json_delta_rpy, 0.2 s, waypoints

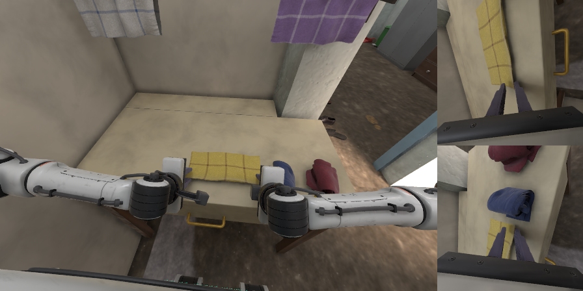R 424 -99 806, 65 -1 -76, -76 0 -65, 24. L 426 140 805, 64 0 -77, -77 0 -64, 24. Base. Head 6 49. Camera 148 8 1285, 66 7 -75, 10 -100 0

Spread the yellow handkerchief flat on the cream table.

{"right": {"position": {"x": -2.0, "y": -0.2, "z": 2.0}, "rotation": {"roll": 0.0, "pitch": 0.7, "yaw": -0.3}}, "left": {"position": {"x": -0.8, "y": 0.7, "z": 2.1}, "rotation": {"roll": 0.2, "pitch": 0.5, "yaw": 0.0}}, "base": {"forward": 0.4, "left": 0.0, "turn_left": 0.0}}
